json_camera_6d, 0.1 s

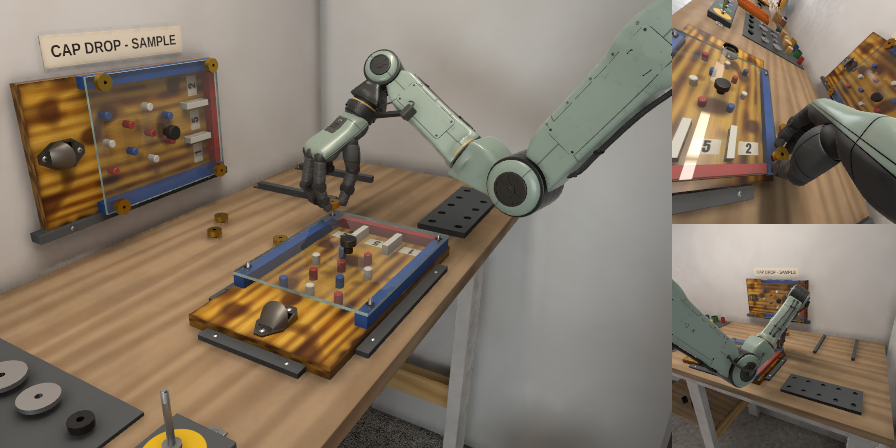R -6 -48 1094, -1 92 38, -88 18 -45, 20, tips 19 35 149, 31 74 150, 8 75 150, -14 51 67. Base. Camera 455, 0 -92 -39
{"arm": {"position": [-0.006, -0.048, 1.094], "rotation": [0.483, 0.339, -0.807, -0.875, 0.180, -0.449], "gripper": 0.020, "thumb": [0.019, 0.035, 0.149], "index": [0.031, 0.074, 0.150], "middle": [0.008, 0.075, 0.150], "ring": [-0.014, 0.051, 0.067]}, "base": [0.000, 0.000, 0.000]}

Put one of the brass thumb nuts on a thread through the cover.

{"arm": {"position": [-0.006, -0.048, 1.094], "rotation": [0.483, 0.331, -0.810, -0.875, 0.176, -0.450], "gripper": 0.005, "thumb": [0.020, 0.049, 0.145], "index": [0.030, 0.067, 0.148], "middle": [0.008, 0.068, 0.148], "ring": [-0.014, 0.051, 0.067]}, "base": [0.000, 0.000, 0.000]}
